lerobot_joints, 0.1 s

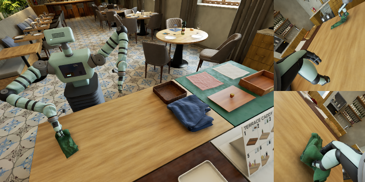R joints 77 53 -89 107 50 -63 97, 529 -118 43, 6 1 -100, 97 24 6, 7, tips 13 26 105, 18 46 106, 6 46 105. L joints 27 137 -50 143 72 -9 45, 325 361 181, 0 0 -100, -96 29 0, 48, tips 12 -9 105, 18 -70 105, 4 -70 105. Torso joints 242. Base. Camera 1218 313 853, -77 16 -62, 25 97 -6
{"right_j1.pos": 77.1, "right_j2.pos": 52.9, "right_j3.pos": -88.9, "right_j4.pos": 106.6, "right_j5.pos": 50.0, "right_j6.pos": -62.7, "right_j7.pos": 97.4, "right_grip.pos": 9, "right_thumb_x.pos": 13.2, "right_thumb_y.pos": 25.7, "right_thumb_z.pos": 104.8, "right_index_x.pos": 17.8, "right_index_y.pos": 45.8, "right_index_z.pos": 105.8, "right_middle_x.pos": 5.7, "right_middle_y.pos": 45.6, "right_middle_z.pos": 105.3, "left_j1.pos": 27.2, "left_j2.pos": 137.0, "left_j3.pos": -49.6, "left_j4.pos": 143.4, "left_j5.pos": 72.5, "left_j6.pos": -9.5, "left_j7.pos": 45.4, "left_grip.pos": 60, "left_thumb_x.pos": 12.2, "left_thumb_y.pos": -8.9, "left_thumb_z.pos": 104.5, "left_index_x.pos": 17.7, "left_index_y.pos": -69.6, "left_index_z.pos": 105.2, "left_middle_x.pos": 3.6, "left_middle_y.pos": -69.9, "left_middle_z.pos": 105.3, "t1.pos": 242.4, "forward.pos": 0.0, "left.pos": 0.0, "turn_left.pos": 0.0}

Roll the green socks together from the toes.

{"right_j1.pos": 81.7, "right_j2.pos": 52.4, "right_j3.pos": -91.1, "right_j4.pos": 103.5, "right_j5.pos": 63.6, "right_j6.pos": -61.0, "right_j7.pos": 87.7, "right_grip.pos": 0, "right_thumb_x.pos": 17.8, "right_thumb_y.pos": 65.6, "right_thumb_z.pos": 83.3, "right_index_x.pos": 15.6, "right_index_y.pos": 19.3, "right_index_z.pos": 90.2, "right_middle_x.pos": 4.3, "right_middle_y.pos": 32.9, "right_middle_z.pos": 98.2, "left_j1.pos": 27.2, "left_j2.pos": 137.0, "left_j3.pos": -49.6, "left_j4.pos": 143.4, "left_j5.pos": 72.5, "left_j6.pos": -9.4, "left_j7.pos": 45.4, "left_grip.pos": 60, "left_thumb_x.pos": 12.3, "left_thumb_y.pos": -8.7, "left_thumb_z.pos": 104.5, "left_index_x.pos": 17.7, "left_index_y.pos": -70.3, "left_index_z.pos": 105.2, "left_middle_x.pos": 3.7, "left_middle_y.pos": -69.4, "left_middle_z.pos": 105.3, "t1.pos": 242.4, "forward.pos": 0.0, "left.pos": 0.2, "turn_left.pos": 0.0}
